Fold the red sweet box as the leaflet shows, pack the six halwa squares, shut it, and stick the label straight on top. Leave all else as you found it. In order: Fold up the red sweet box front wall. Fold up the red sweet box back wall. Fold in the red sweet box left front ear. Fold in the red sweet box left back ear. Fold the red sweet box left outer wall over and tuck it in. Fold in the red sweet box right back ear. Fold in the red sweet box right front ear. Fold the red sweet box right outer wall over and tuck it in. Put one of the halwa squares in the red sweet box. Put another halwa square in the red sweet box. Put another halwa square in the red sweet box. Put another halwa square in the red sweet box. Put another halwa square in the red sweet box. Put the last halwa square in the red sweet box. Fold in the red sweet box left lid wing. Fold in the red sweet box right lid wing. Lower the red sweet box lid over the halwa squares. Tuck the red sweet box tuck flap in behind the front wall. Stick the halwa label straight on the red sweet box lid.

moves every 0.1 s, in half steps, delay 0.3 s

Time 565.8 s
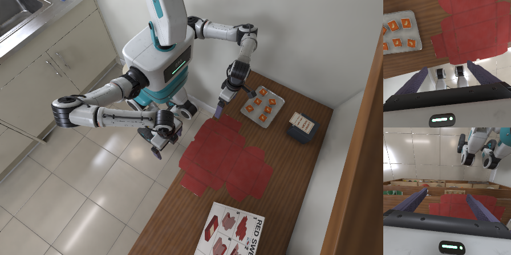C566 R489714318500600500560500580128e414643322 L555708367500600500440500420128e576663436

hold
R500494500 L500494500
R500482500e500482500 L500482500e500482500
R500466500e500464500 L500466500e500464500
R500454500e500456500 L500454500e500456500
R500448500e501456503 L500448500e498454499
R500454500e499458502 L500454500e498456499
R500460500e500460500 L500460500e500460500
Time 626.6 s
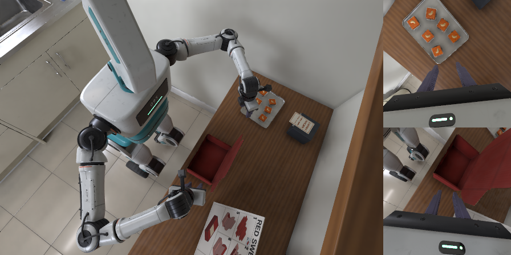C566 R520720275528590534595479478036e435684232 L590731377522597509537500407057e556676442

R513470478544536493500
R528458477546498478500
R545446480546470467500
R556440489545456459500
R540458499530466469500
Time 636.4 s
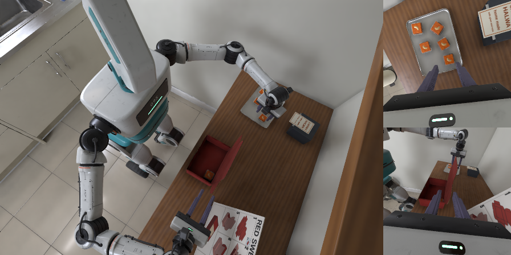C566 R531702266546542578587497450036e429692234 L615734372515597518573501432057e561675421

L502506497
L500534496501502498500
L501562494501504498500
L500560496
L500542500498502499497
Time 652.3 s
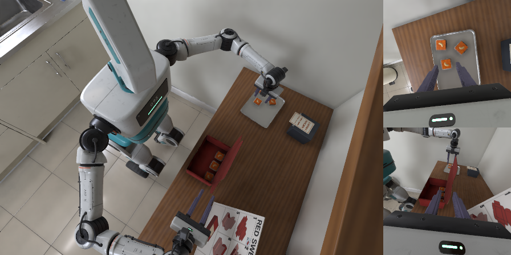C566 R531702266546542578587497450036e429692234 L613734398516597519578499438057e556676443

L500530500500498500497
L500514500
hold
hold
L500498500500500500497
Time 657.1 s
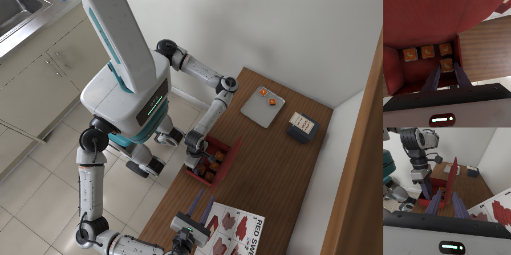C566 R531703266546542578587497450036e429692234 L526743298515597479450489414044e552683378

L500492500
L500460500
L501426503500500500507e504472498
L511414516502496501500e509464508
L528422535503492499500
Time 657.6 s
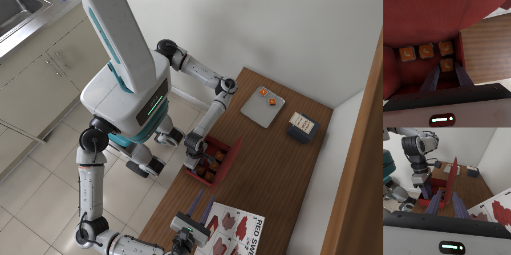C566 R531702266546542578587497450036e429692234 L526746298515596479450489414050e552685378

L552452566504484498500
L571482591505480499500
L581496602507478500500
L582498605507476500500
L580498604507476497500
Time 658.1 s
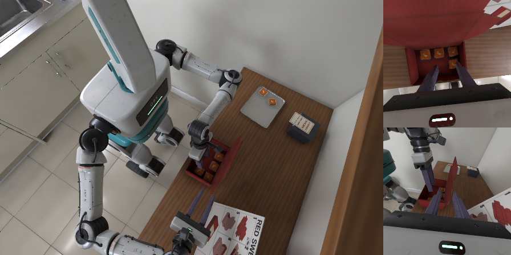C566 R531702266546542578587497450036e429692234 L532727307518597481456490411057e556676384

L580500604508476498500
L581498602508476498500
L582498600508478498500
L587502596505480499500
L594506589503484499500
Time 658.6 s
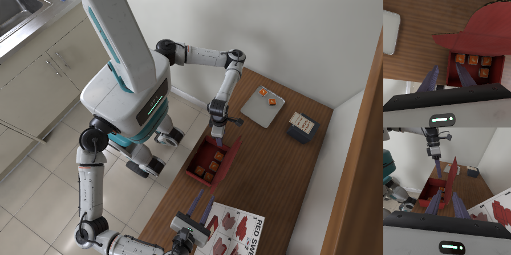C566 R531702266546542578587497450036e429692234 L554726335522597490477496403057e562675412

L601508581503488499500
L605510577503492499500
L607512574501494498500
L609514572501496498500
L610514570501496498500
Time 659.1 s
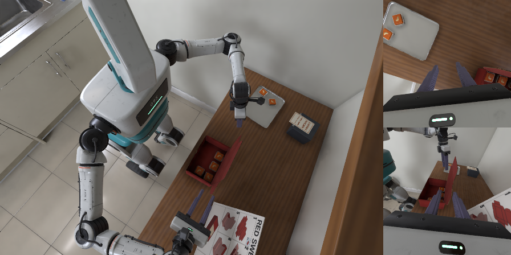C566 R531702266546542578587497450036e429692234 L579727361523597498493499400057e558674436

L610514570501494498500
L610514570499494497500
L608514569499494497500
L608512569501494498500
L602512563501496498500
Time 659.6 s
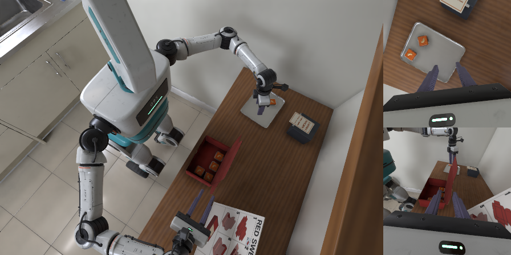C566 R531702266546542578587497450036e429692234 L610731381523597500498500400057e555675444

L564508538
hold
L502498497
hold
L501500498501498498500
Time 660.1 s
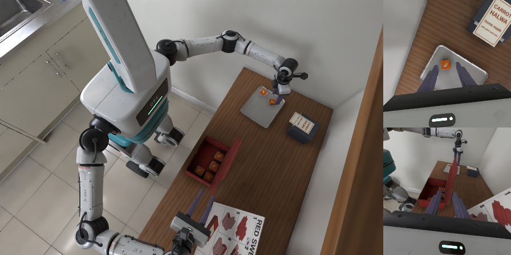C566 R531702266546542578587497450036e429692234 L635734398522597500503500400057e557675439

hold
L500518500500502500500
L498552503500508500500
L498566508500508500500
L500552504
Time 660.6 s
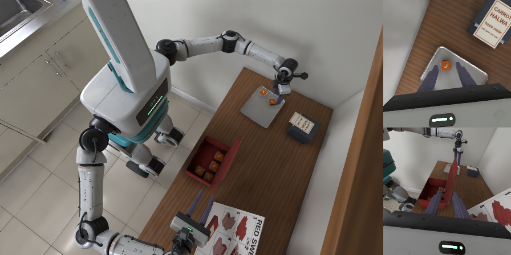C566 R531702266546542578587497450036e429692234 L635734398524597501503500400057e557675439

L499530502500502500497
L498512499
hold
hold
L500500500500500500497
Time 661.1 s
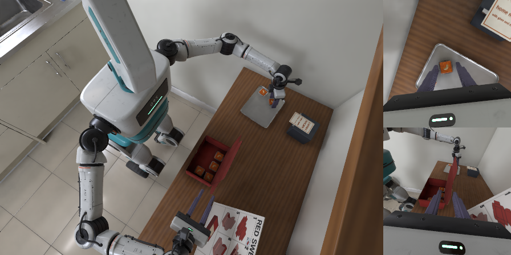C566 R531702266546542578587497450036e429692234 L635747399524597500498500400057e556680440

hold
L500500500500500500497
hold
L500500500500500500497
hold
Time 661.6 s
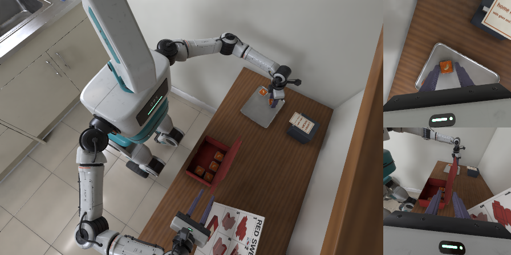C566 R531702266546542578587497450036e429692234 L635747399524597500498500400051e556680440

L500500500498500499497
hold
L500500500500500500497
hold
L501482498
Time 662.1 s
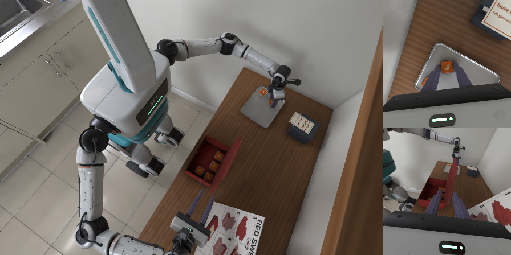C566 R531702266546542578587497450036e429692234 L635747399524597500498500400044e556680441

L500448500
L477436484
L439450459
L410468439500502500500
L398478432500504500500
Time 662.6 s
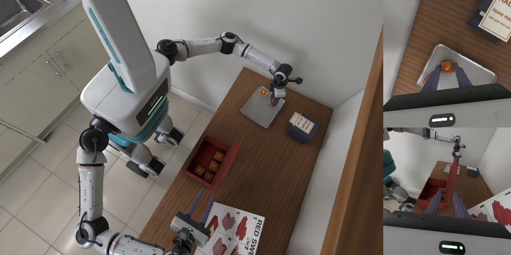C566 R531702266546542578587497450036e429692234 L635742399524597500498500400044e556678441

L393484429501504503500
L393484426
L394482427499504502500
L394484427499504502500
L393484426e516494461
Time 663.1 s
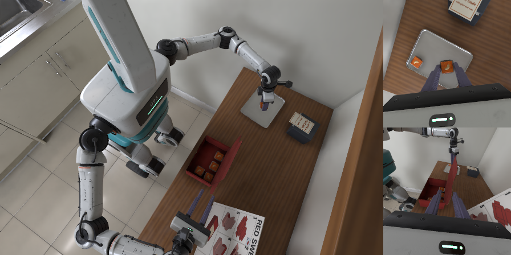C566 R531702266546542578587497451036e429692234 L612733383525597499496500400044e554676446

L394484425501504503500e520488451
L394486425501506503500e521492438
L397490422501510503500e520502428
L402496418499518502500e517504421
L407502414502528501500
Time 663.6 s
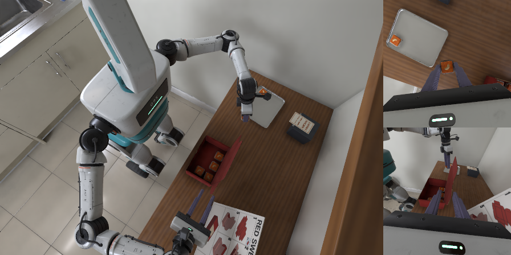C566 R531702266546542578587497451036e429692234 L583728363525597499493500400044e558675438

L411504412502536501500e509484410
L413504411502538501500e504474411
L420510415502536501500
L428520422500532500500
L447522445500522500500
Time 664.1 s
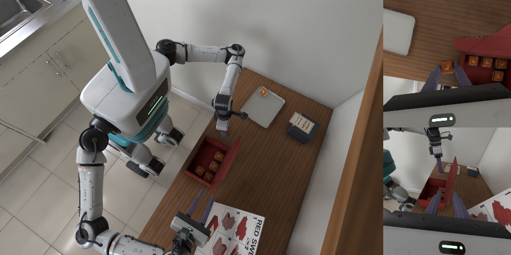C566 R531703266546542578587497450036e429692234 L556727340524597495472502404044e562673415

L475512476499510502500
hold
hold
hold
L498498496
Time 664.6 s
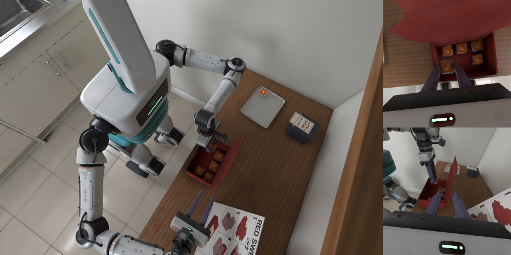C566 R531702266546542578587497450036e429692234 L540731324522597491450503413044e560673396

L496506495500498500500
L497544498
L498580499500498500500
L500578500
L500554500500500500506
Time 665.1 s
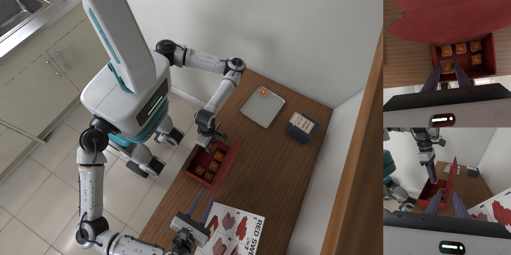C566 R531702266546542578587497450036e429692234 L540731323522597490451502413044e560673396

L499526502
hold
hold
L500494500
L500462500
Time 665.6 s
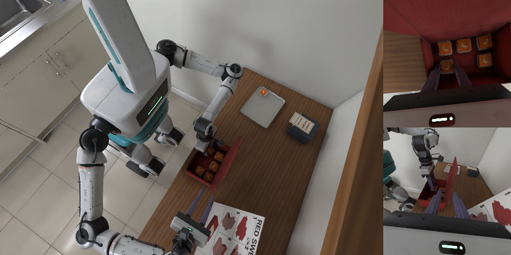C566 R531702266546542578587497450036e429692234 L539747323522597491452503413044e559681396

L502426501500500500507
L510412511500496500500
L524418526500490500500
L550448553500478500500
L570480577500468500500
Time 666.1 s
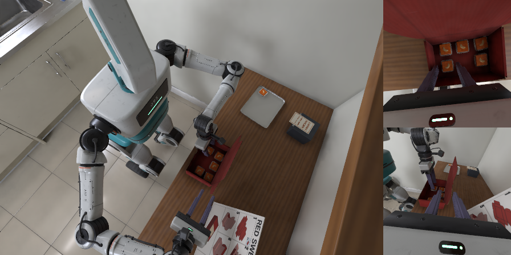C566 R531702266546542578587497450036e429692234 L539739323522597490451502413057e560677396

L582494589497464501500
L584496590497464501500
L581498590500464500500
L581500590500464500500
L582504589500464500500
